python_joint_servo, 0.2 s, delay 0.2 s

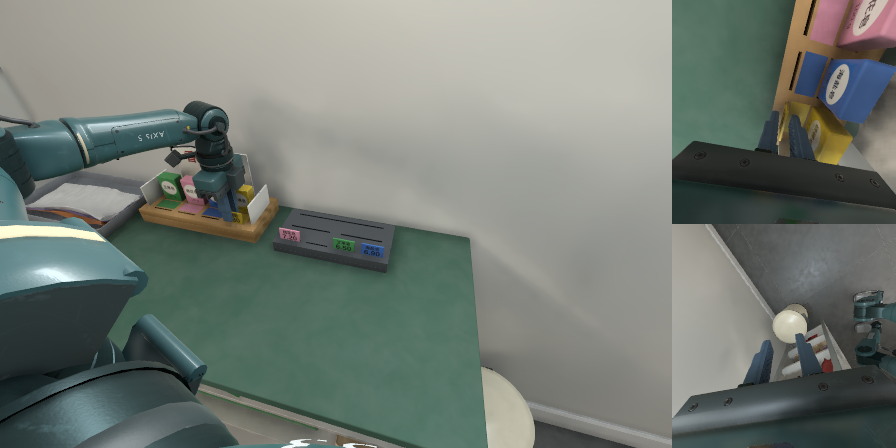R joints 84 58 -71 115 -99 102 147, 445 -263 184, 20 -8 -98, -98 3 -20, 32. L joints 91 84 -101 84 -89 81 111, 399 558 64, 0 1 -100, 93 36 0, 16. Torso joints 348. Base. Head 36 40. Camera 98 50 486, 62 45 -64, 59 -81 0
right.servo_j([1.471, 1.004, -1.233, 2.011, -1.727, 1.781, 2.561])
right.gripper.move(0.032)
left.servo_j([1.597, 1.462, -1.764, 1.462, -1.560, 1.408, 1.936])
left.gripper.move(0.016)
torso.move(0.348)
base.move(0.000, 0.000, 0.000)
head.move(0.626, 0.700)

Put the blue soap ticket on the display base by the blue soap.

left.servo_j([1.625, 1.470, -1.731, 1.471, -1.565, 1.469, 1.937])
left.gripper.move(0.017)
head.move(0.624, 0.700)
